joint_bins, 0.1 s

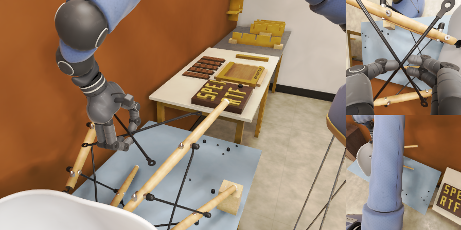R joints 118 7 -133 85 -74 46 94, 768 -82 455, -34 -18 -92, 46 83 -33, 16, tips 0 -21 158, 15 17 160, -15 18 160. Torso joints 750. Base. Camera 686 528 889, -5 -86 -51, -100 6 0

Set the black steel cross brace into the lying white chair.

128 125 127 126 129 129 129 2 128 128 128 128 128 128 128 128 128 127 128 128 128
